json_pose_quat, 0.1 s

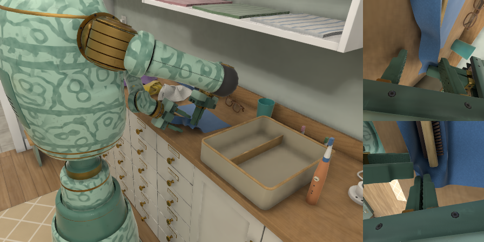R 421 -103 49, -42 1 -91, 91 0 -42, 2. L 390 -73 39, 80 -23 -56, 57 -1 82, 54. Base. Camera -200 -851 600, 52 70 -49, 81 -58 3
{"right": {"position": [0.421, -0.103, 0.049], "rotation": [0.154, -0.693, -0.689, 0.149], "gripper": 0.002}, "left": {"position": [0.390, -0.073, 0.039], "rotation": [0.394, 0.662, 0.585, 0.254], "gripper": 0.054}, "base": [0.000, 0.000, 0.000]}

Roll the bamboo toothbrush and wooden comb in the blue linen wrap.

{"right": {"position": [0.421, -0.103, 0.048], "rotation": [0.154, -0.693, -0.689, 0.150], "gripper": 0.001}, "left": {"position": [0.400, -0.074, 0.039], "rotation": [0.395, 0.662, 0.585, 0.253]}}
